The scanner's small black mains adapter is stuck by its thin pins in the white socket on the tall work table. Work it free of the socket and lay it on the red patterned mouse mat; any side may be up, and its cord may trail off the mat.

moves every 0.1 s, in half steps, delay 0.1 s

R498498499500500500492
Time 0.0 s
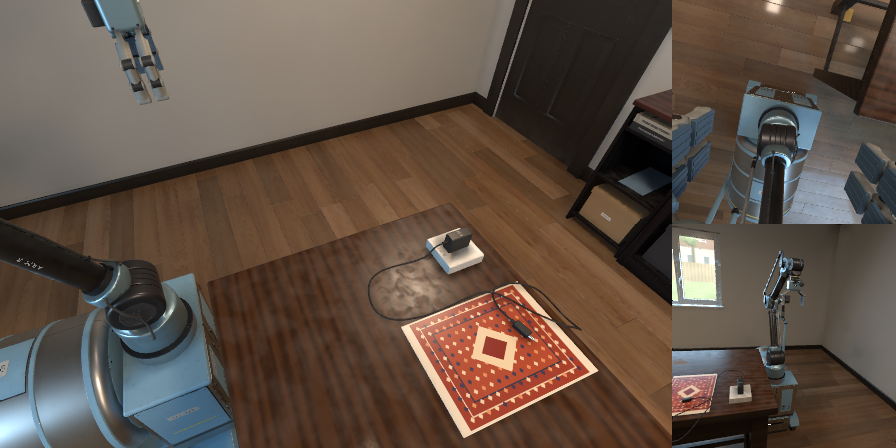C546 R416571407500600500538500407120

R518504491502500496500
R546516478504500491484
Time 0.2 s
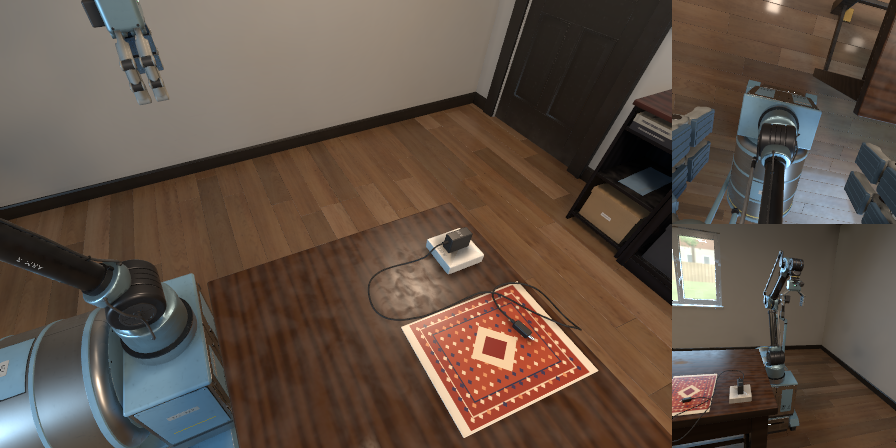C546 R417571407501600500538500407117

R570524467505500485500
R582528460506500483493
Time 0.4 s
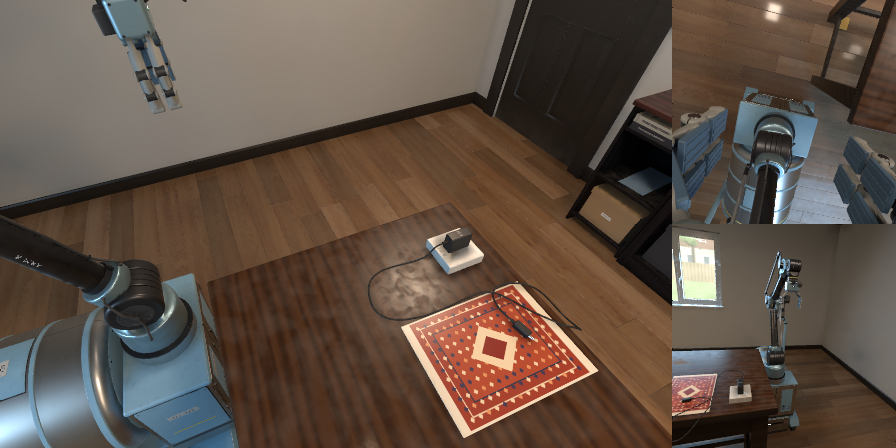C546 R423573404504600502538501407104

R587528458506500483500
R589528459505500480492
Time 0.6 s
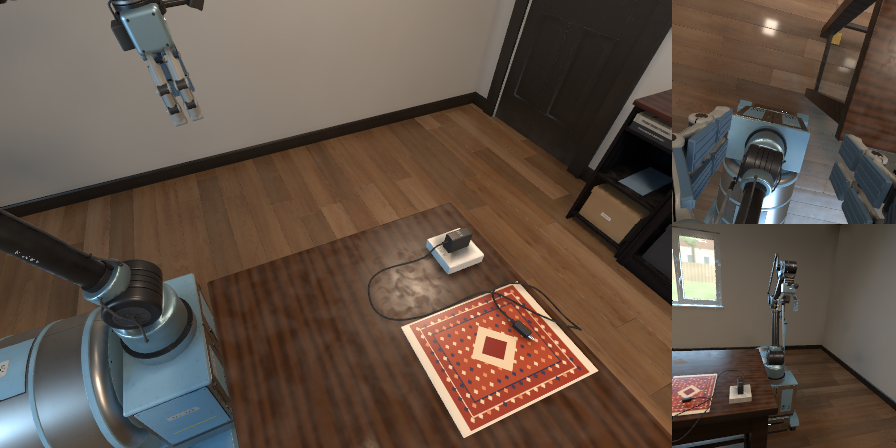C546 R433576400510599505538501408097

R587530458505500480500
R588530456505500480492
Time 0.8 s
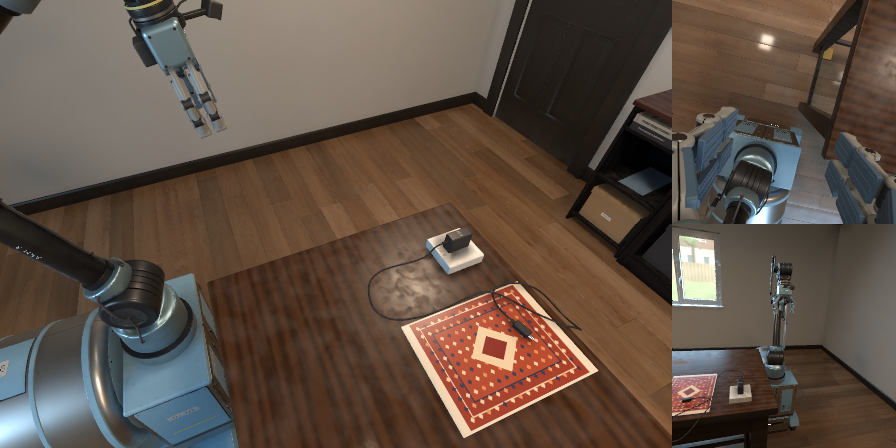C546 R443580396517598508538501408089

R587530458505500480500
R587530458505500480492
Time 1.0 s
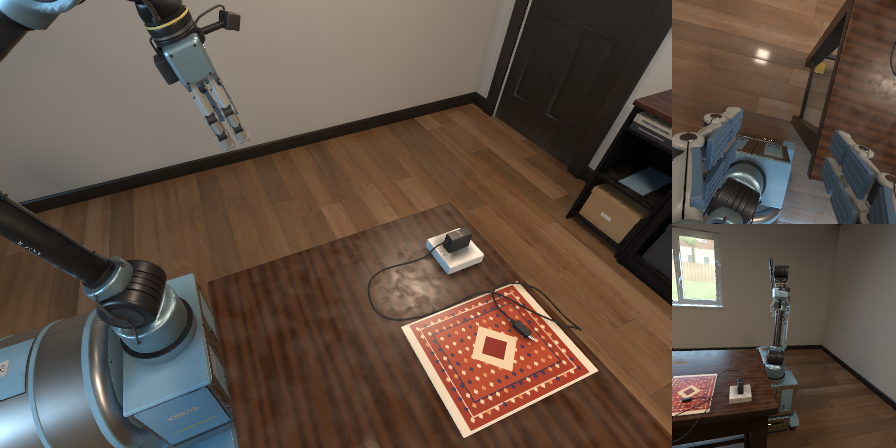C546 R455584390525596511539501408082

R589532459507500481500
R589532459507500481492
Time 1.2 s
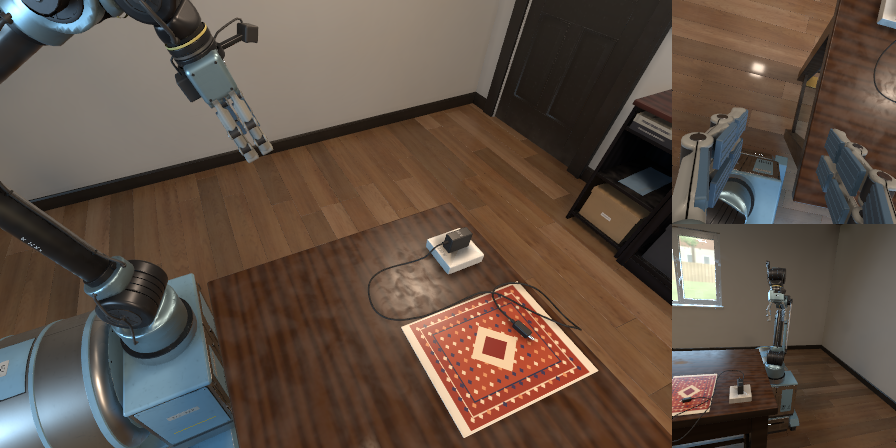C546 R462587387529595513539501408074

R586532460505500480500
R588532461505500480494
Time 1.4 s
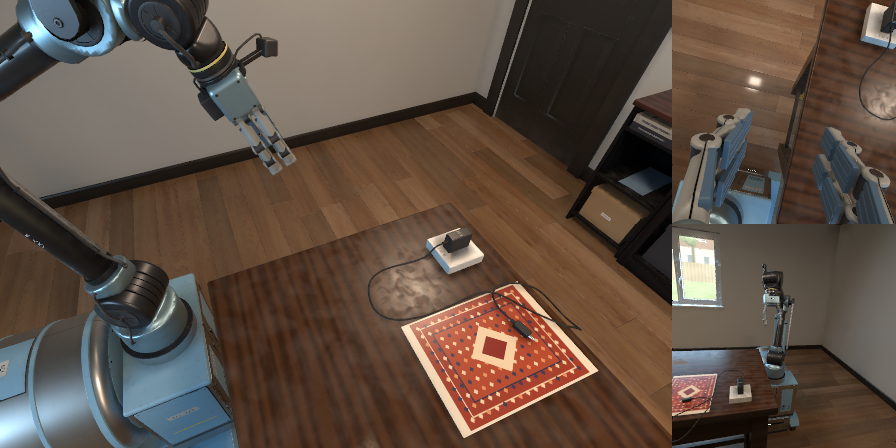C546 R472591383535592516539501408066

R588532461507500481500
R588534461507500481500
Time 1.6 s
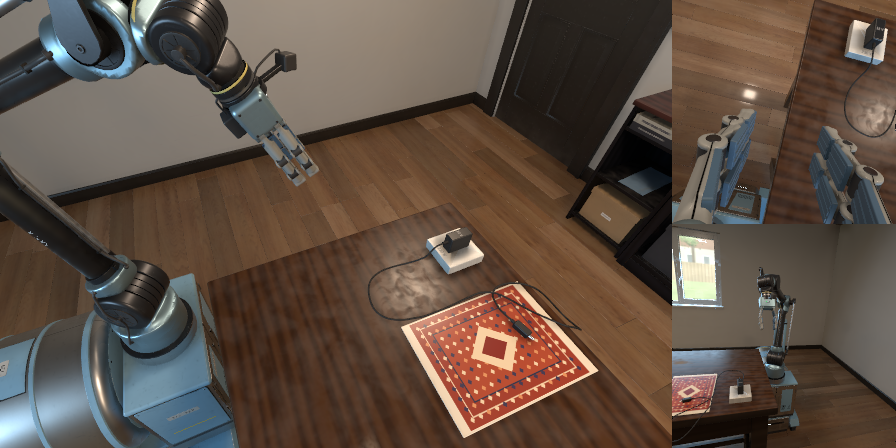C546 R482594379541589519540501408060

R586534464506500483500
R586536464506500483500
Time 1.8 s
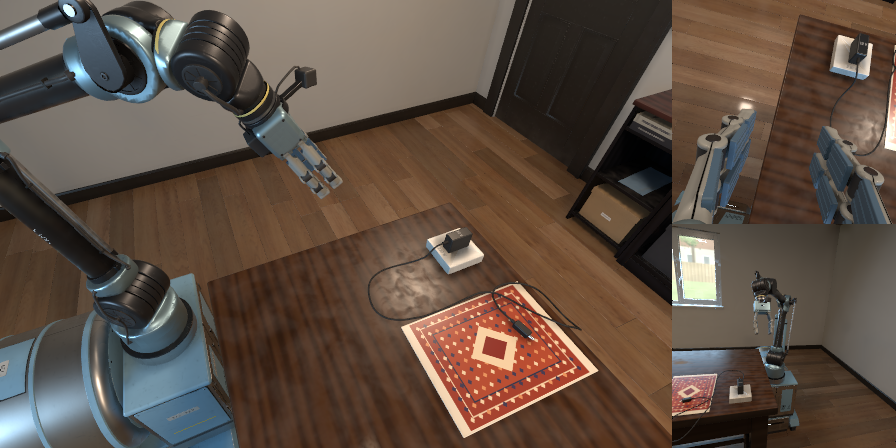C546 R492598375547586521540501408060

R586536464507500481500
R586538464507500481500
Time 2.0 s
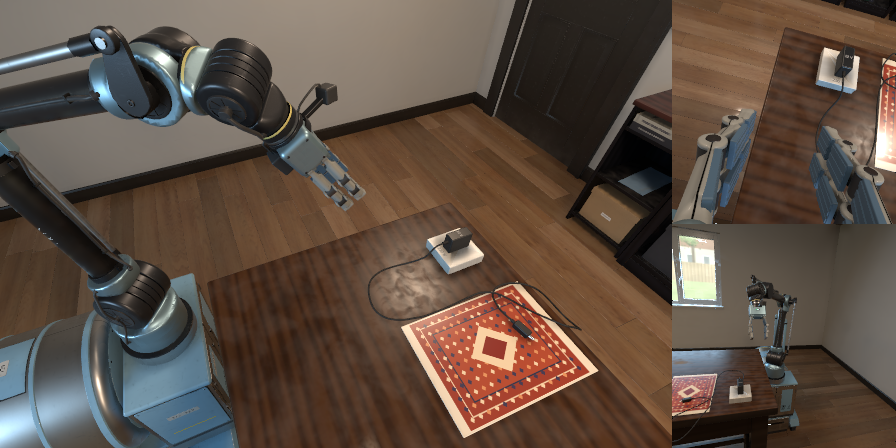C546 R502602372552582524540501408060

R587540469507500481500
R586542471507500481500
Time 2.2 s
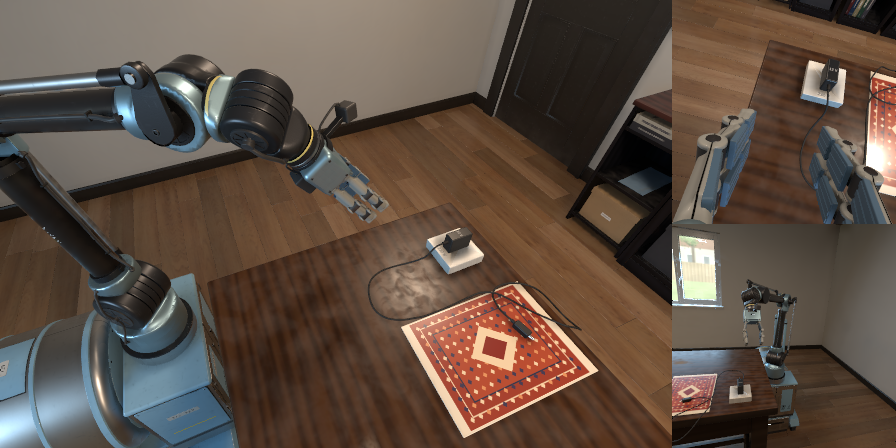C546 R514608367559577527541501409060

R584544474505502485500
R582548478503502490500
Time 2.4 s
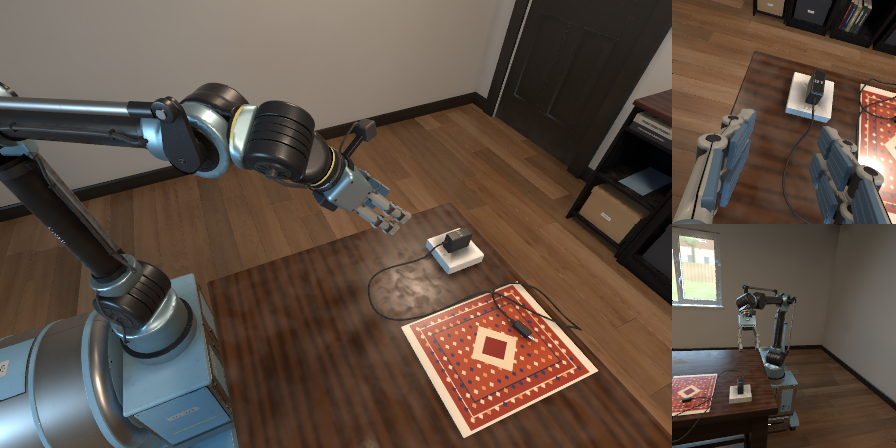C546 R521612365562573528541501409060

R569548487501500494500
R554544495
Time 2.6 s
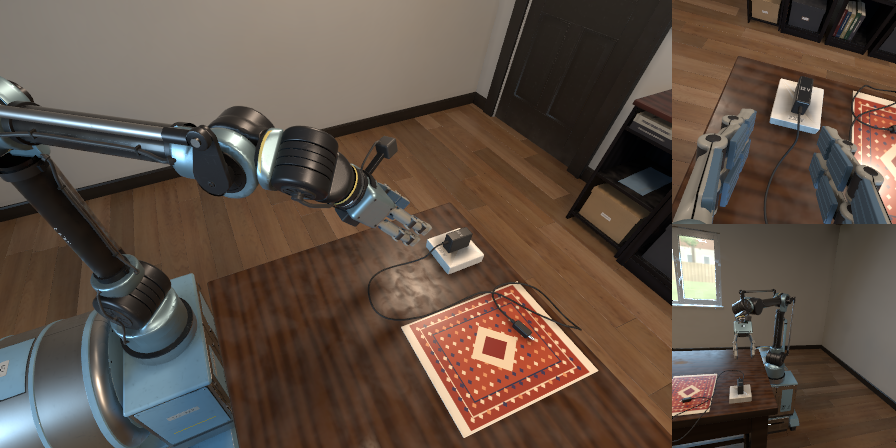C546 R531619363564571529540500409060

R531530500
R512512499
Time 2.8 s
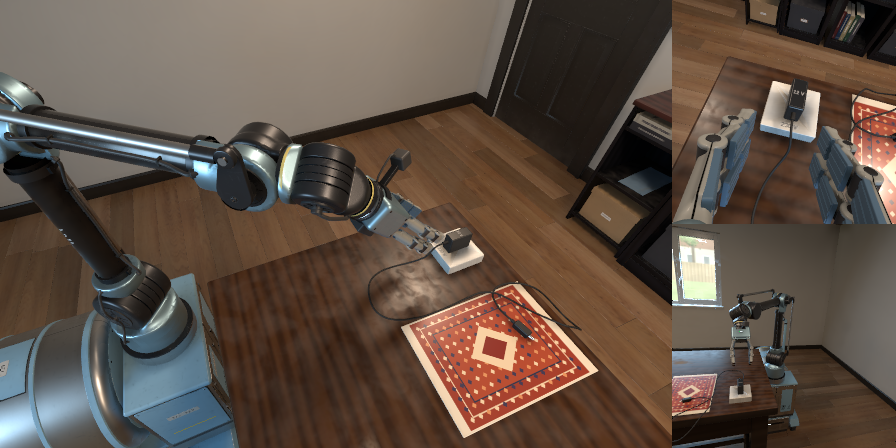C546 R536623363565571529540500408060

hold
R498498499
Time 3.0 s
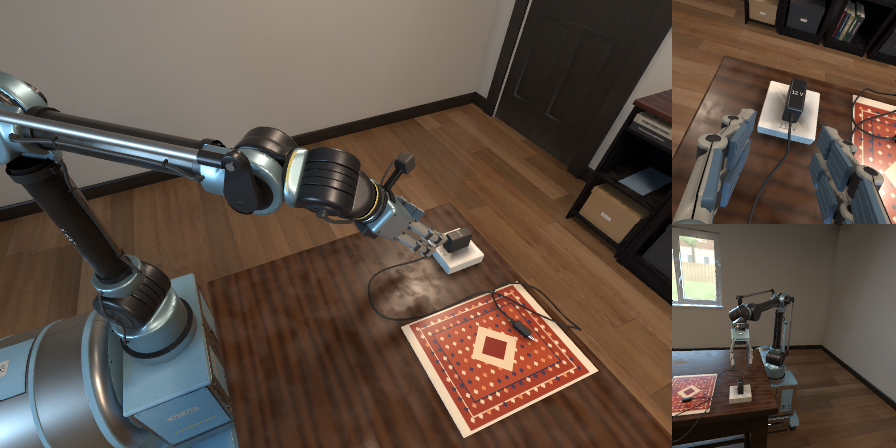C546 R536623363565571528540500408060

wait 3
R496496498
R495494497
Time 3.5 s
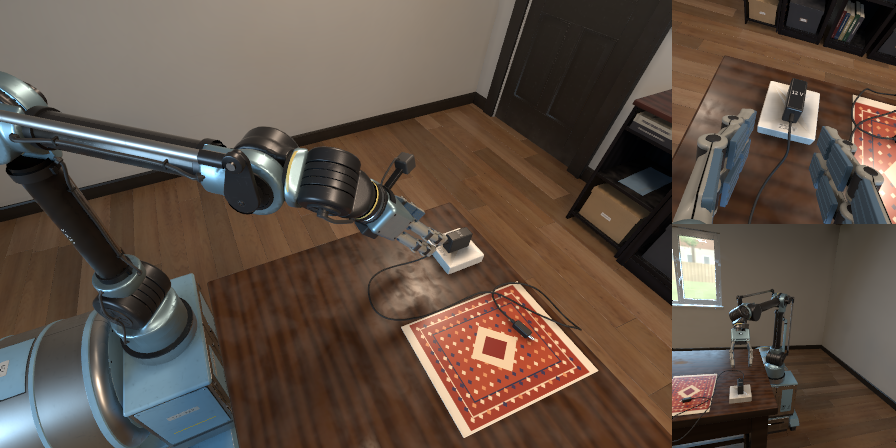C546 R536623363565571528540500408060

hold
hold
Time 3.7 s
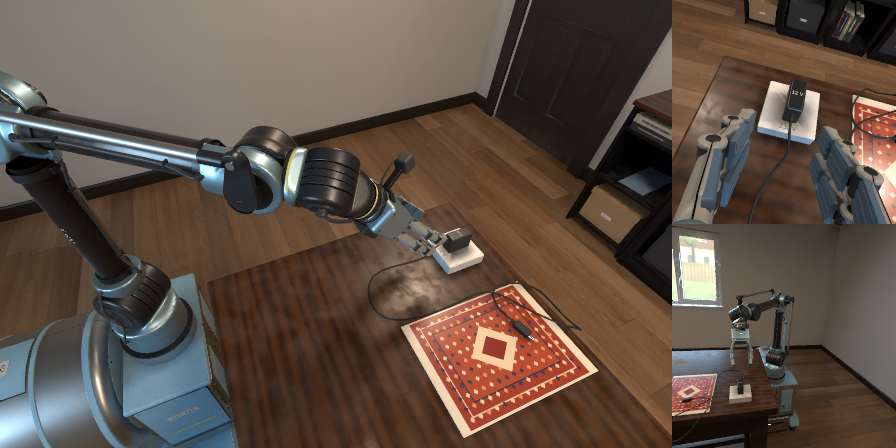C546 R536623363565571528540500408060

R503500499
R522514504500502500500
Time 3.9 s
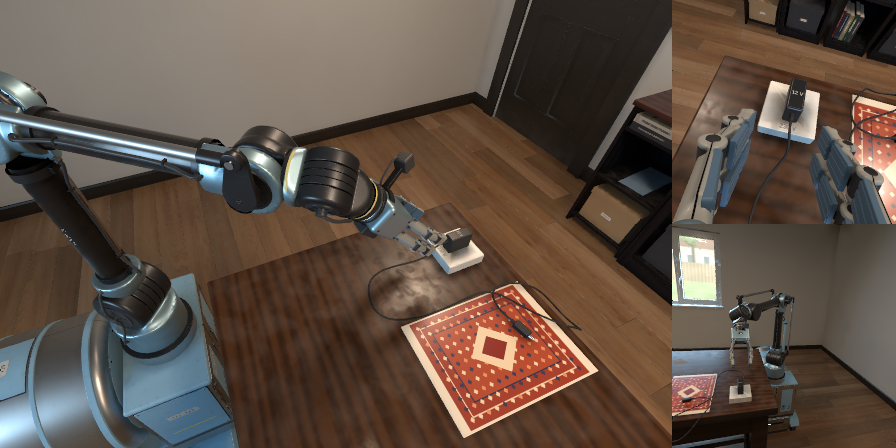C546 R535623363565571528540500408060

R544528510500504500494
R557538515500504500500
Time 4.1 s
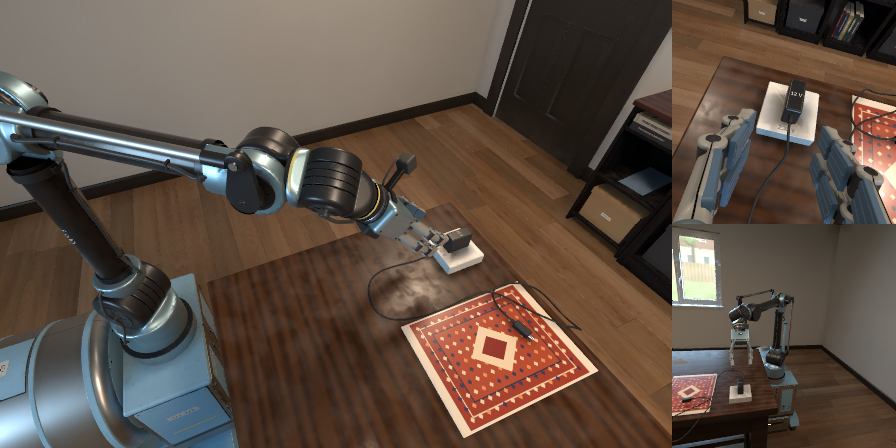C546 R538624364565571528540500408060

R560538514500504500486
R551532514
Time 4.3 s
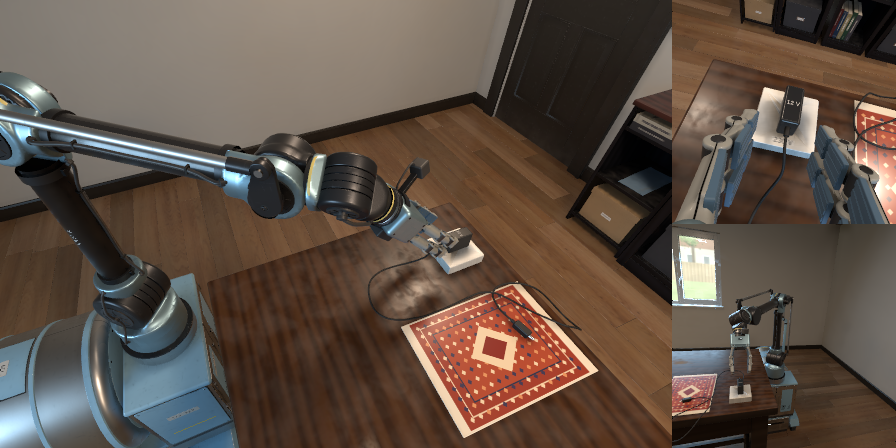C546 R546630366565571527538500407051

R537522511500500500494
R523514507
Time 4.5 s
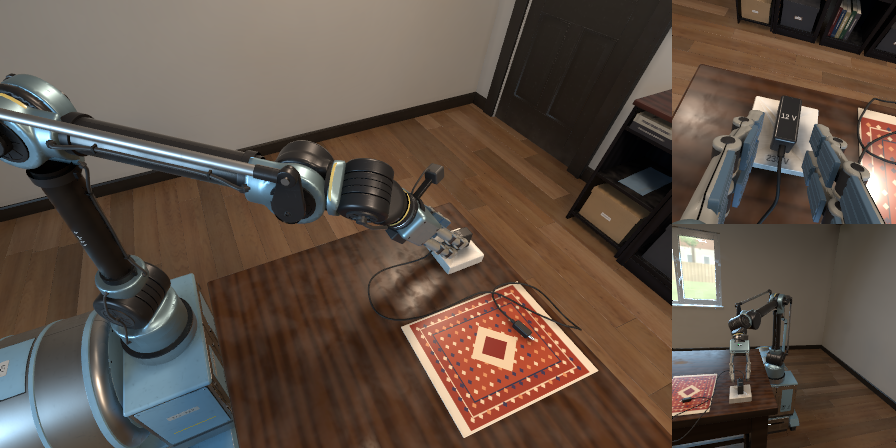C546 R550632367566571526537500407046

R515508505500500500495
R507504504
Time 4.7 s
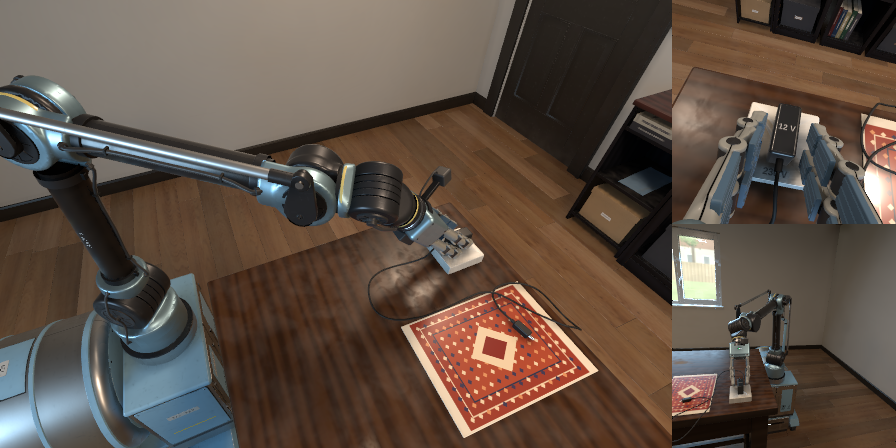C546 R554634368565571526537500407040

R502500501
hold
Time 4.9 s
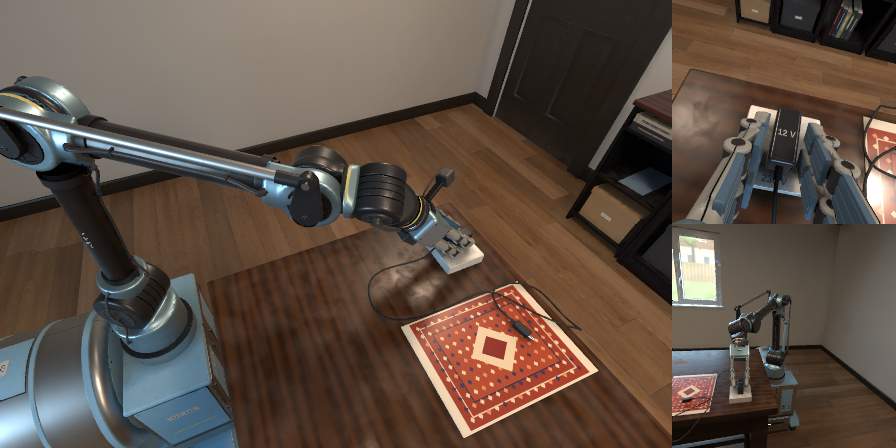C546 R555635369565571526537500407035

R498496499500500500465
hold
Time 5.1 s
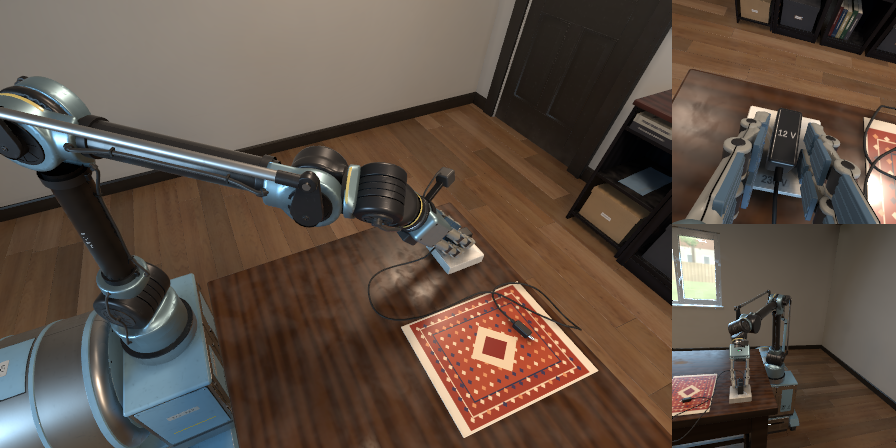C546 R555635369565571526537500407032

hold
hold
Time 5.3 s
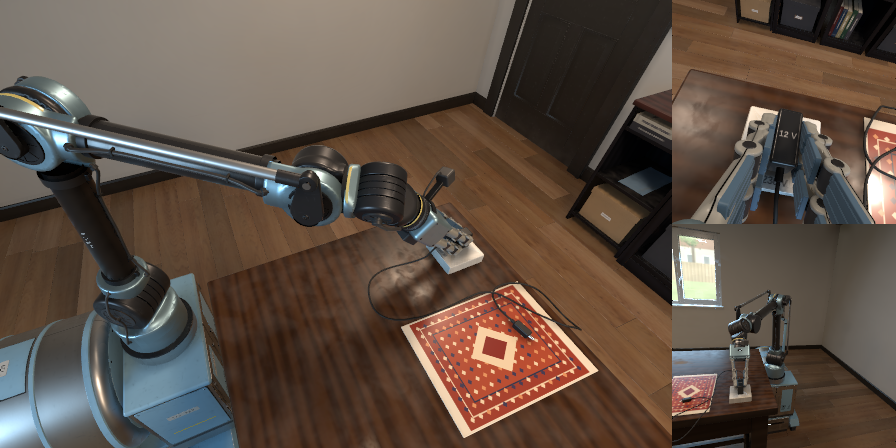C546 R555635369565571526537500407022

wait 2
R500496500500500504500
R500492500497500510500
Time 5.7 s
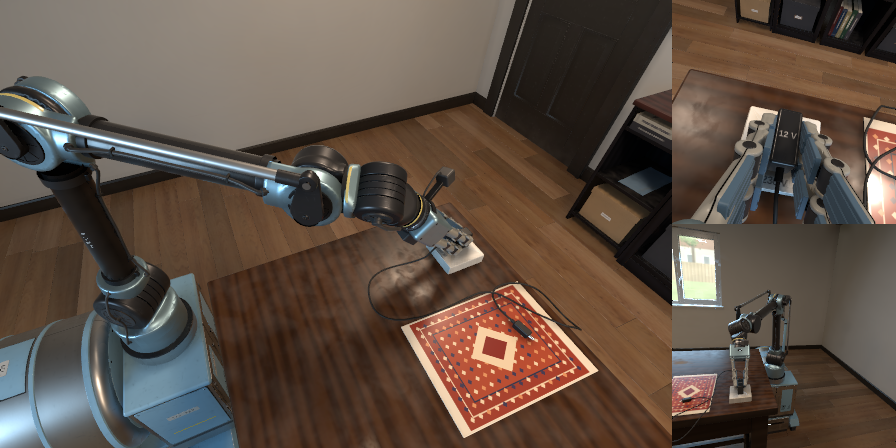C546 R555635369565571526537500407022

R500490500
hold
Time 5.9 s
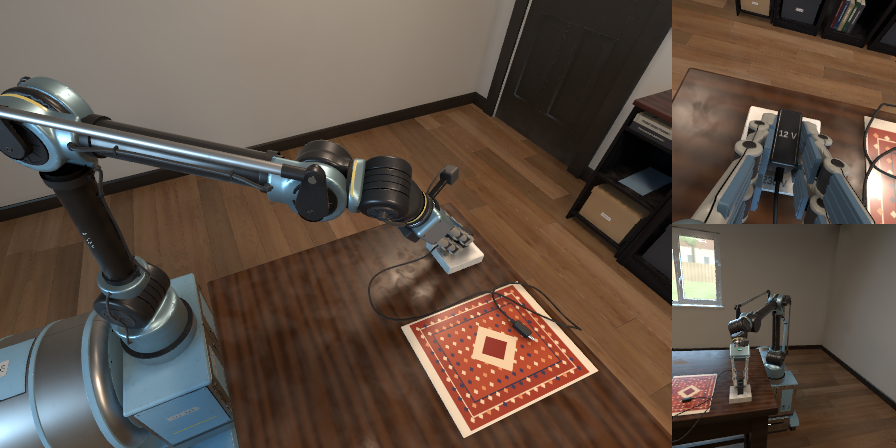C546 R555635369562574525537500407022

R495492497505500489500
R491492496508500479500
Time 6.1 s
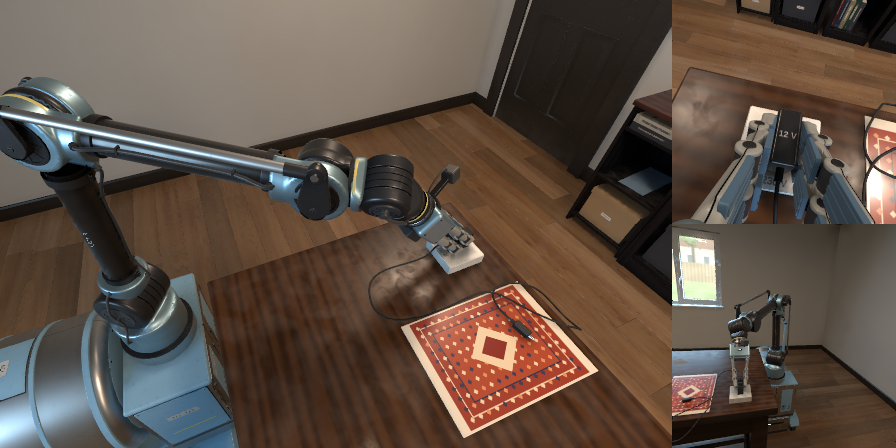C546 R555635369564572526537500407022

R493492496508500484500
R496490498502500496500
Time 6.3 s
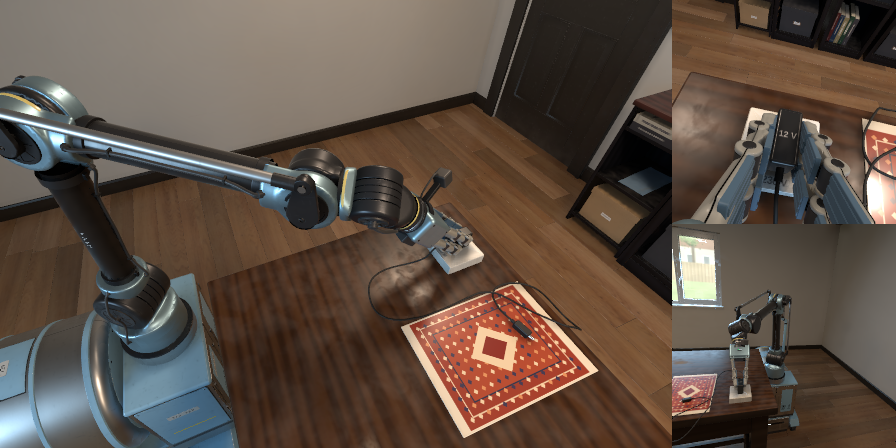C546 R554635369568567528537501407022

R502488501496500509500
R504486502494500517500
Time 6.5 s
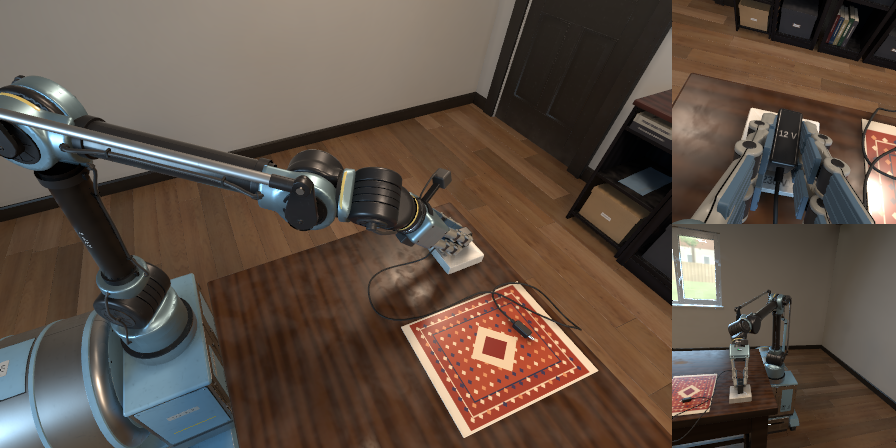C546 R555635369566571526537500407022

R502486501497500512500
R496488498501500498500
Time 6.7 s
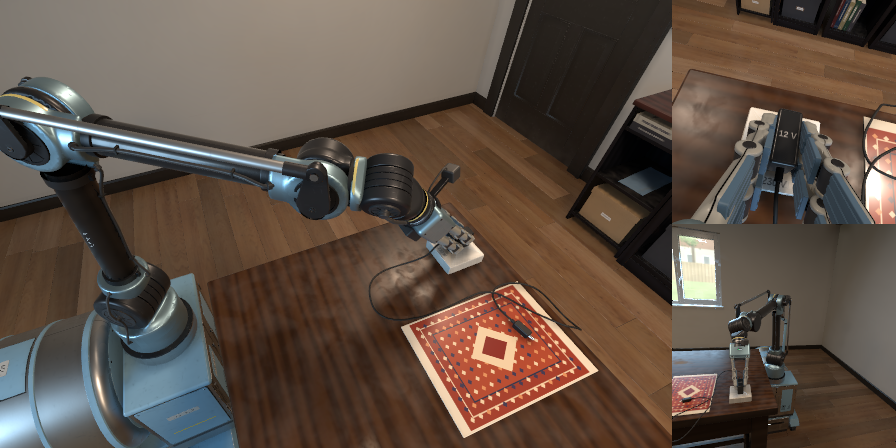C546 R556634369561575525537500407022

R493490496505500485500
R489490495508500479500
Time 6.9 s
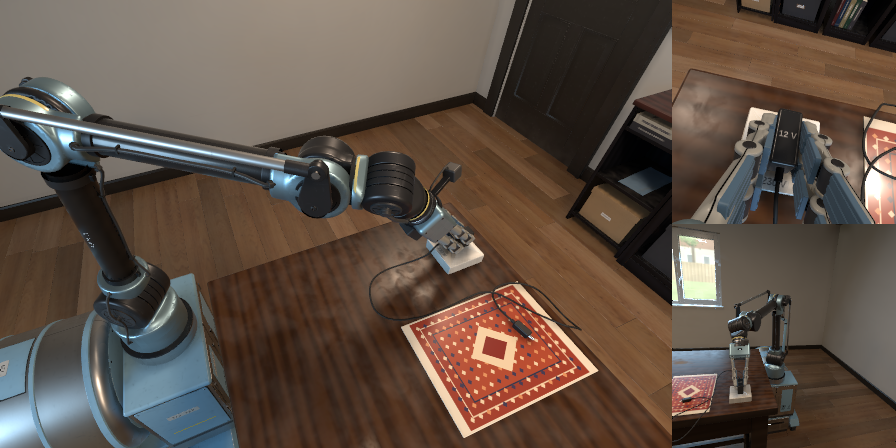C546 R555634369563574525537500407022

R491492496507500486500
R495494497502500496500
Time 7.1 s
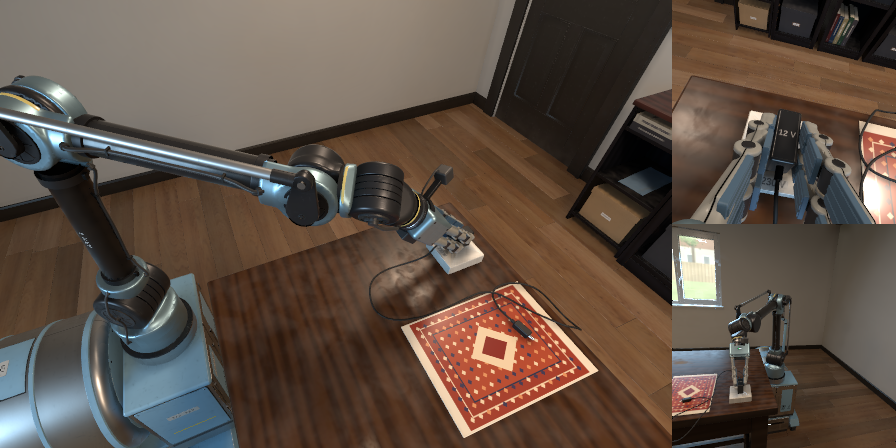C546 R554633369568568527537500407024

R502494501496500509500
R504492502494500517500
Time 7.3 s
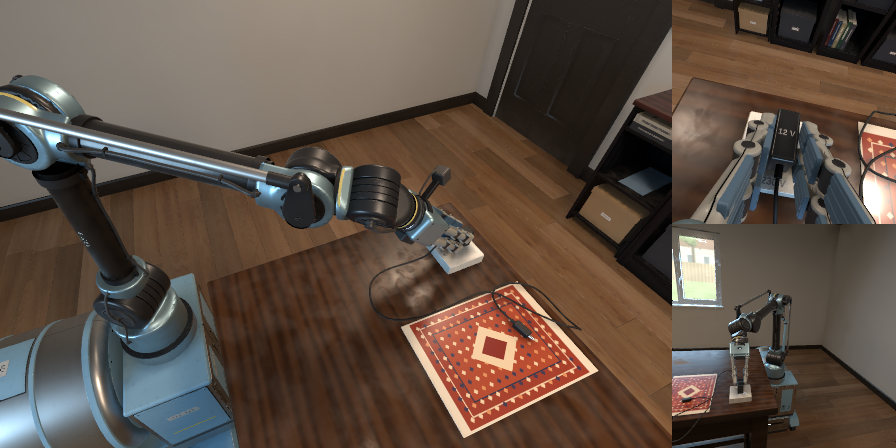C546 R554633369568568527537500407024

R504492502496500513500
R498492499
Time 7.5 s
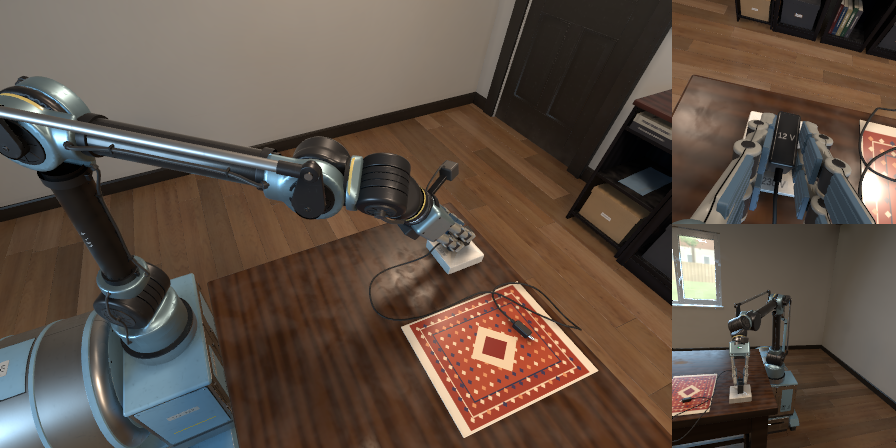C546 R555632369563573525537500407024

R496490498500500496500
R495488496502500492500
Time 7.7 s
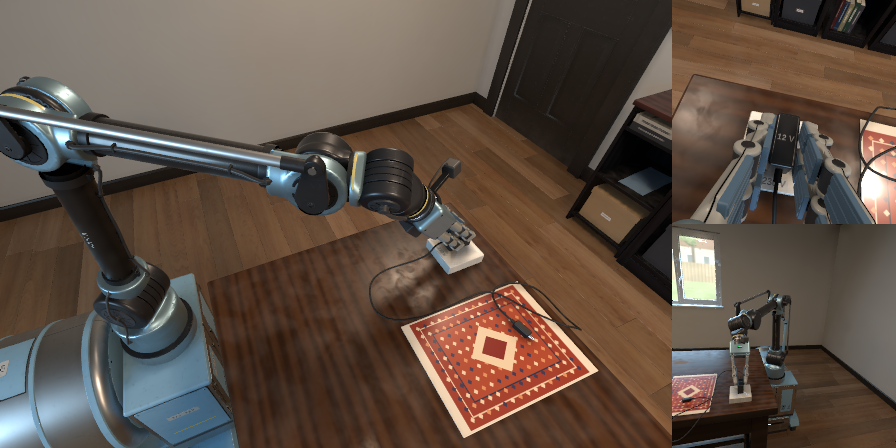C546 R555631369563573525537500407024

R495482497503500495500
R496476498502500496500
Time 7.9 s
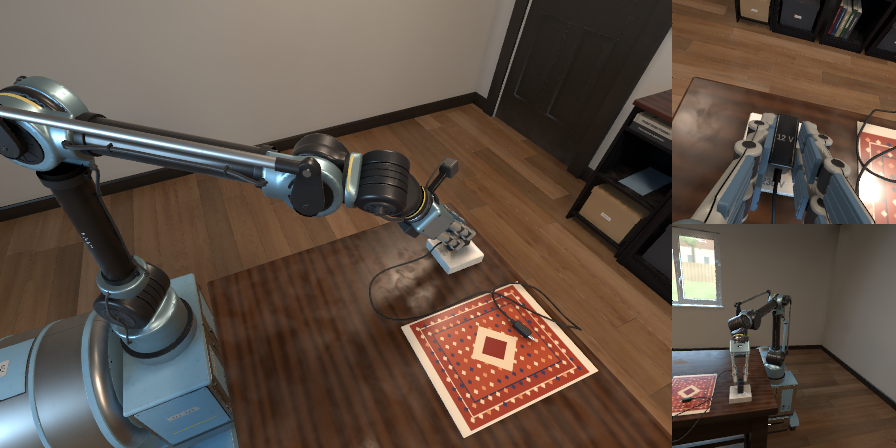C546 R555631369565572526537500407023

R496468498
R498468499
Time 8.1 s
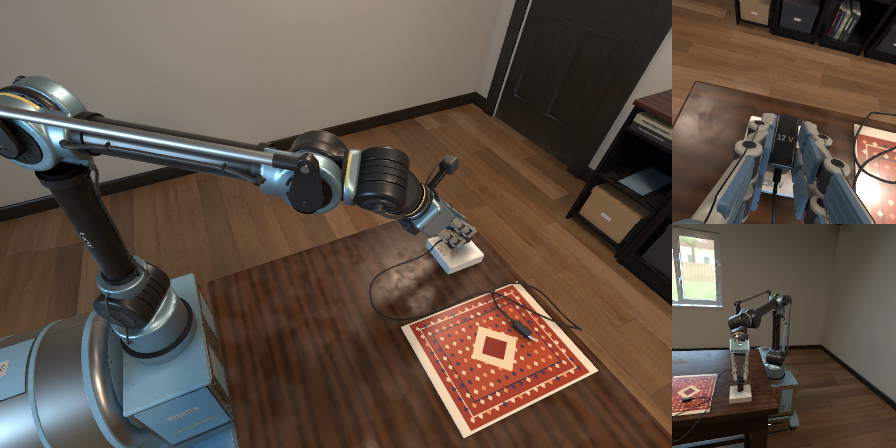C546 R555628369565571526537500407022

R498480499
hold
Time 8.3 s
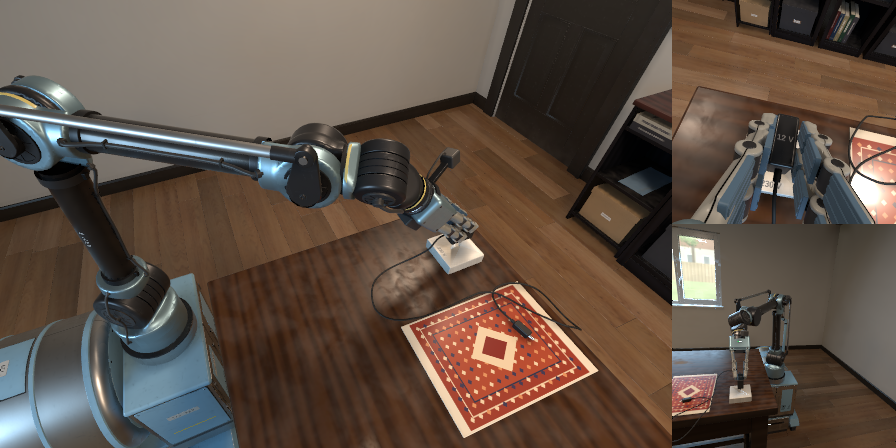C546 R555625369565571526537500407022

hold
R497484487492494507500
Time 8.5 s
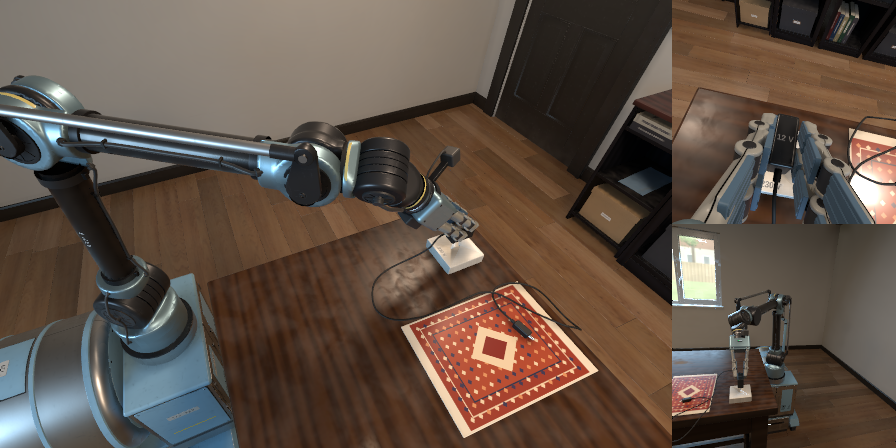C546 R555625369566571526537500407022

R496472476481488515500
R498472468476484522500
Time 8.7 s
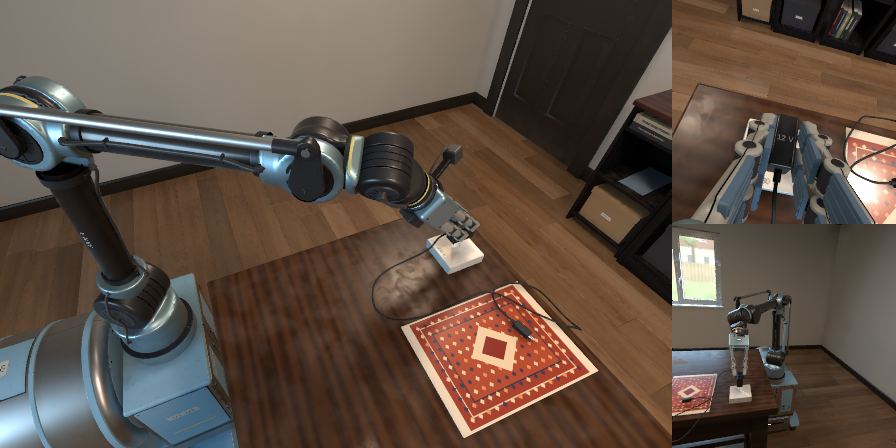C546 R555623367562574525540497408022

R499478466474484521500
R497484465474484521500
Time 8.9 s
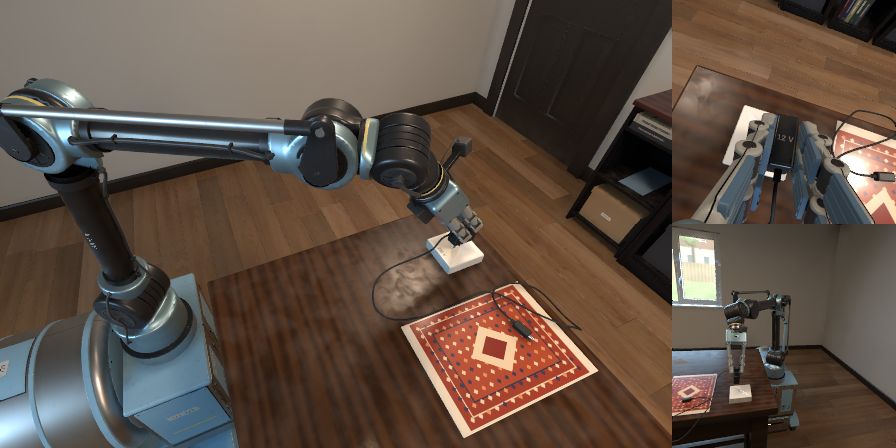C546 R555620364554581521546492411022

R496488462474484521500
R499490462473484523500
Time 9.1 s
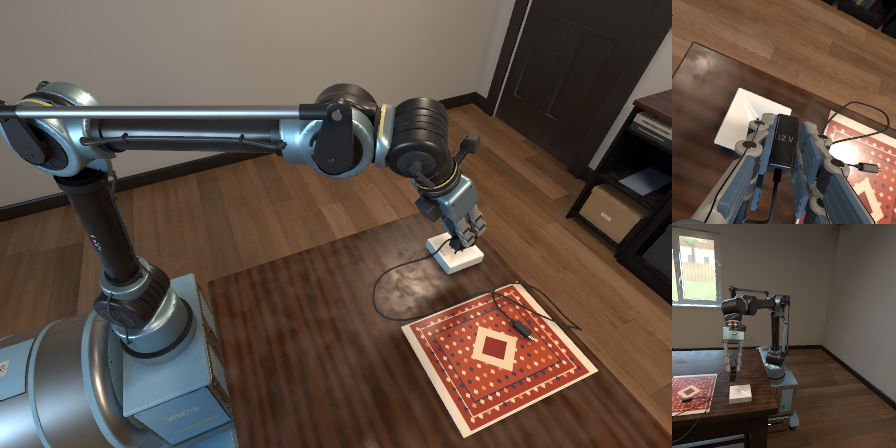C546 R554619360547587516552488415022

R499492462472484522500
R499496462472484522500
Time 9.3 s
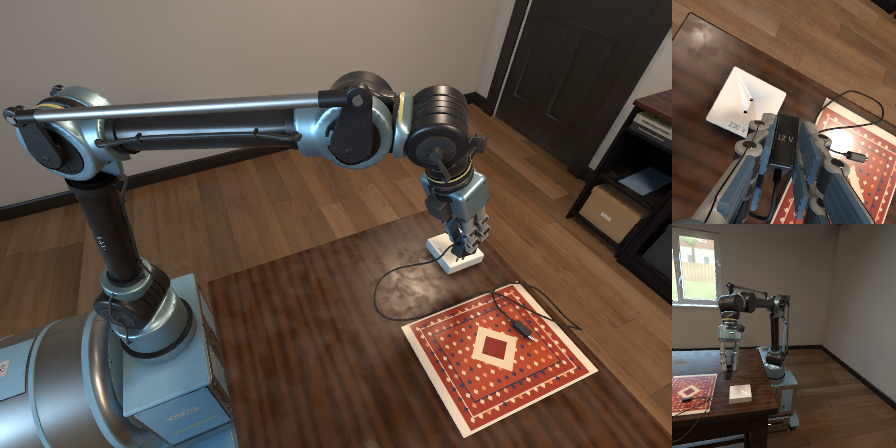C546 R555618355536593508560483422022

R497496461474482521500
R497498461474482521500
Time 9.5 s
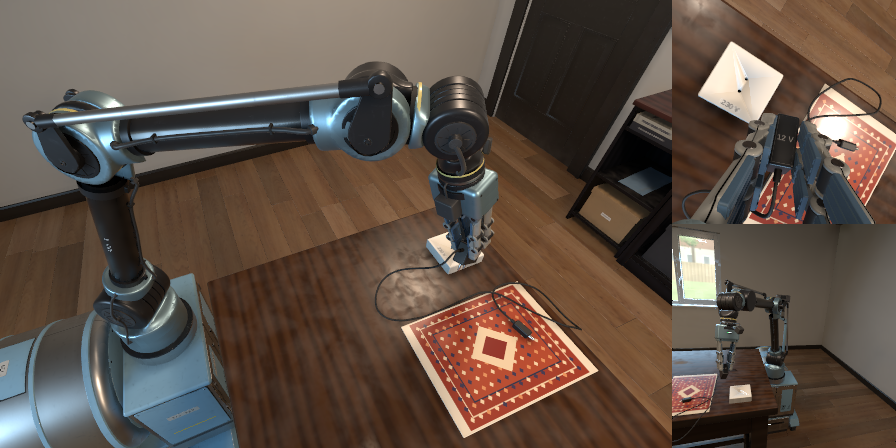C546 R555618352530595502565481426022

R497500461473484523500
R498502459473484523500
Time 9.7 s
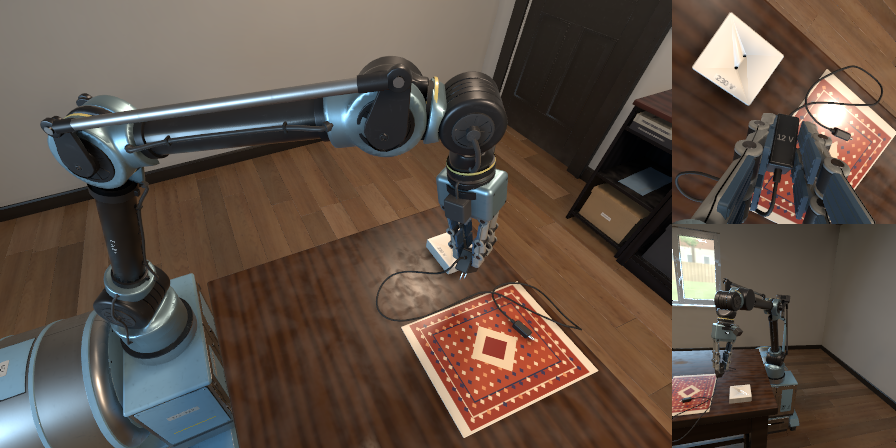C546 R554618348523597495571480432022

R498502459473484523500
R499504462472484522500
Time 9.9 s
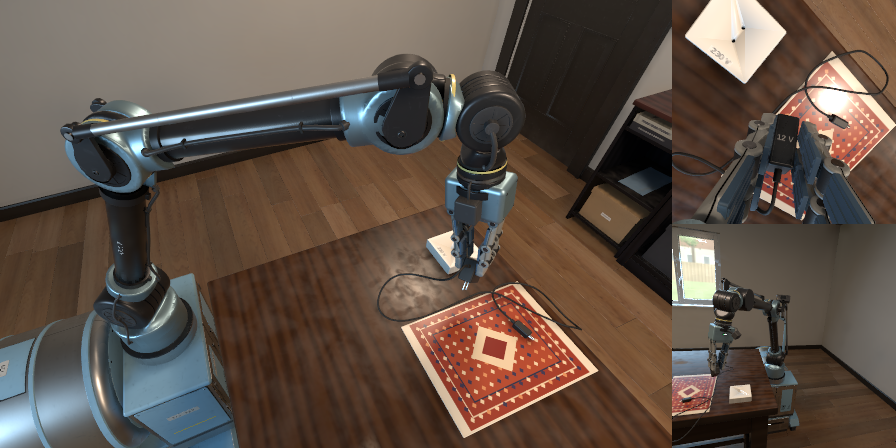C546 R554618343515598486577480439022

R498506463472484522500
R497506461473484523500
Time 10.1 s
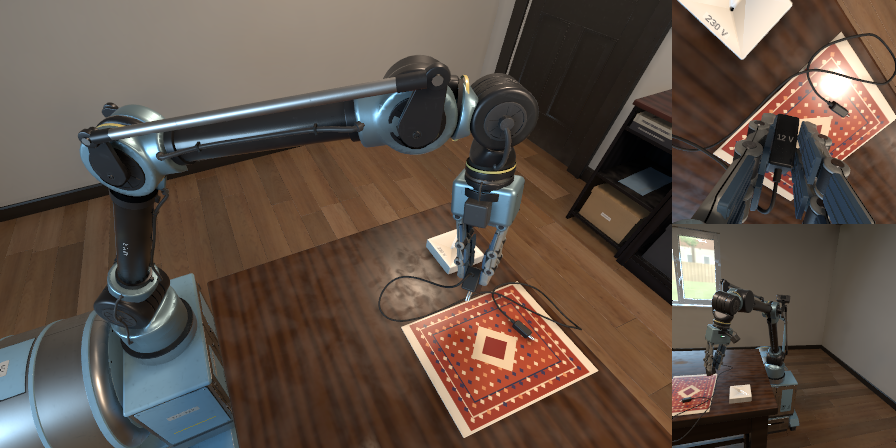C546 R554619339509597477582480446022

R499508462473484523500
R498510463472484520500
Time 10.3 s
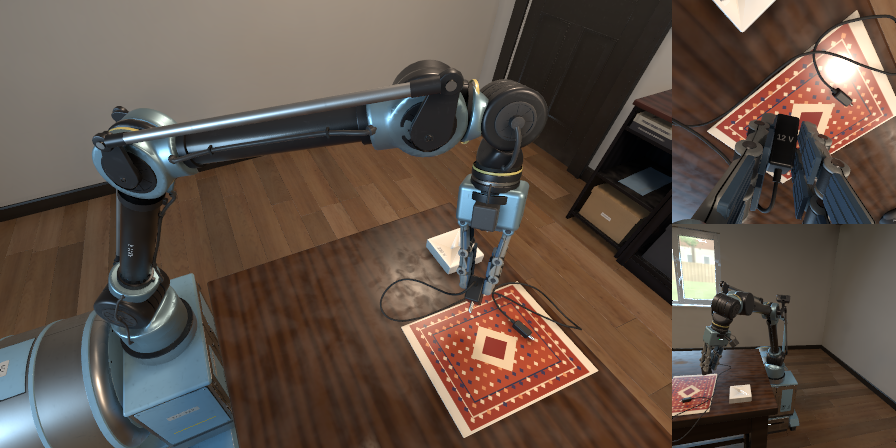C546 R554620335502595468586482453022

R497512465472482520500
R499514466473482523500
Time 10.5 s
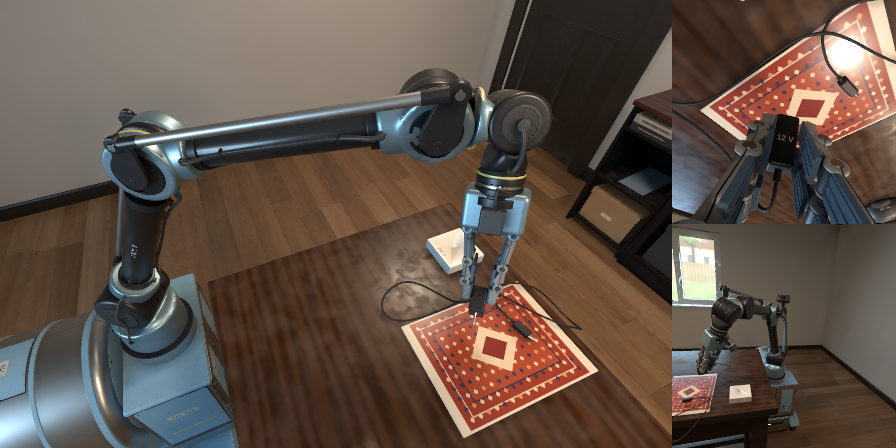C546 R554621331498591458590484460022

R501518467473484523500
R498520468473484523500
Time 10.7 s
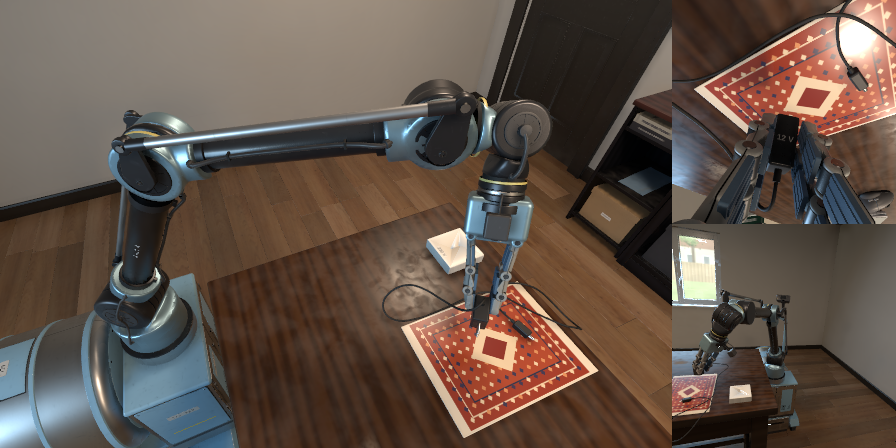C546 R555623327493586449594488468022

R496522471473484523500
R498526477475486519500
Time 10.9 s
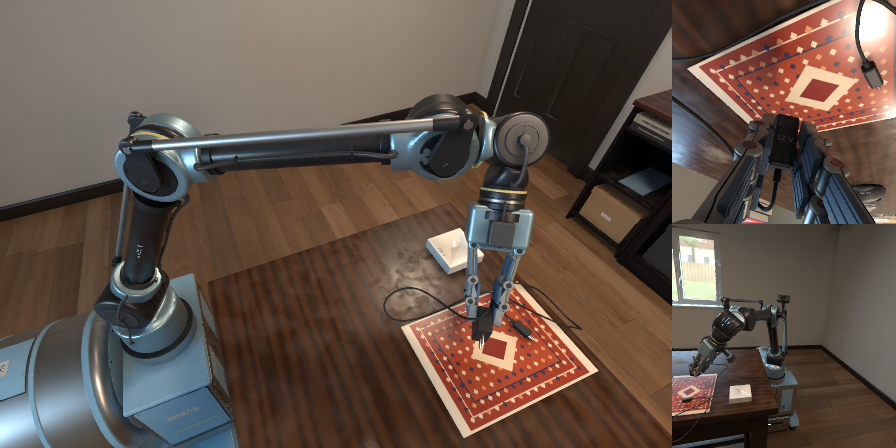C546 R554626324490580441597494475022

R501528480480488514500
R499518488488494510500
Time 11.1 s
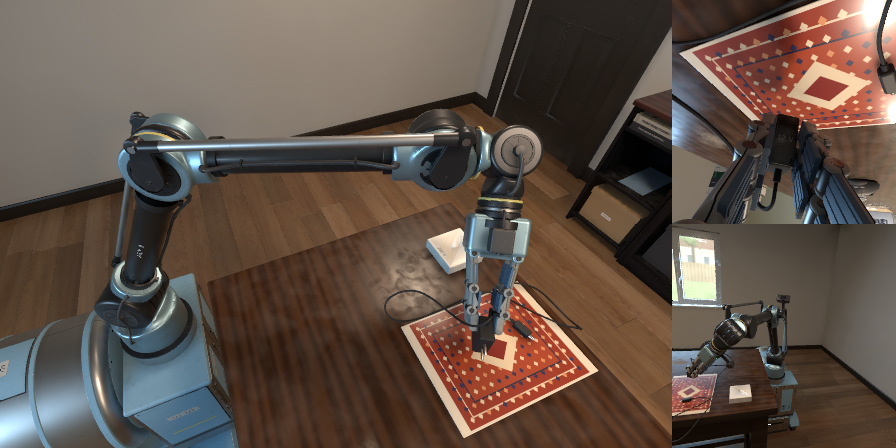C546 R554629322488573433598498480022

hold
hold
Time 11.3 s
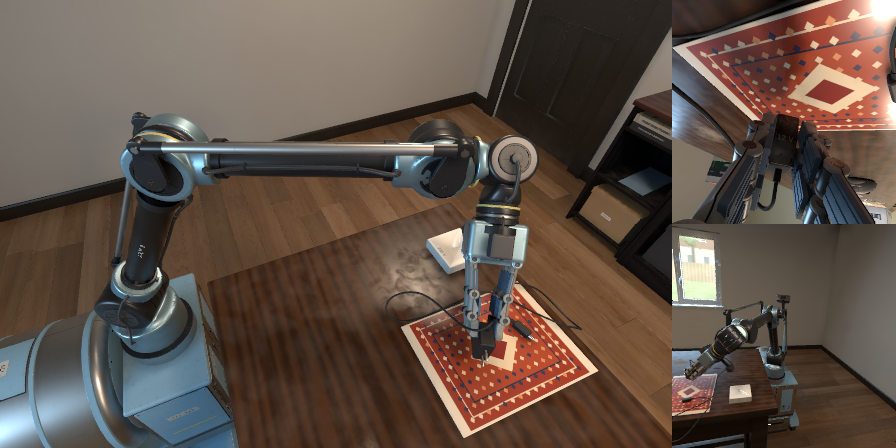C546 R555631321487571431598500482022

hold
hold
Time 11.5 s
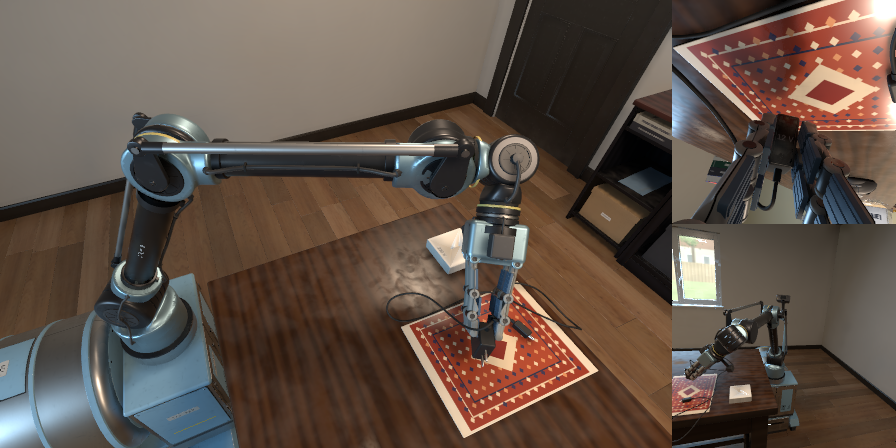C546 R555631321487571431598500481022

hold
hold
